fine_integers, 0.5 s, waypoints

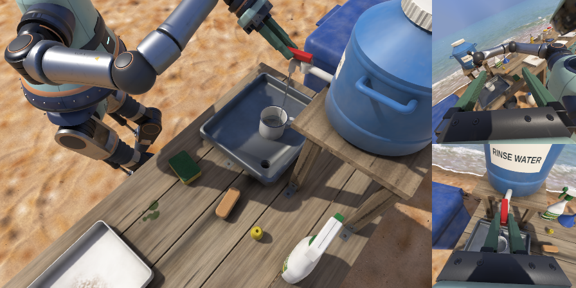R 661 -251 342, 70 -45 -56, -55 -84 -1, 16. L 253 113 539, 26 -93 -25, -95 -20 -23, 80. Camera 478 -798 807, -1 54 -84, 100 -5 -4
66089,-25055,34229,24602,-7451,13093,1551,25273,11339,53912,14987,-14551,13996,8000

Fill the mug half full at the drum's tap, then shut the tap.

66133,-25138,34327,24624,-7478,13184,981,25261,11310,53912,14989,-14557,13996,8000
